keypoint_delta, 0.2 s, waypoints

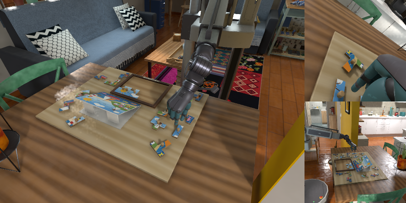R 110 528 532, -1 100 0, -74 -1 -67, 6, tips 15 30 122, 15 66 123, 6 36 87, -9 31 78, -19 32 70. Base. Camera 596, 0 63 78, 100 0 0

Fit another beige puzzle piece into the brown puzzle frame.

R500512493503499502496499496t500501500i500500500m500500500r500500500l500500500 B500500500
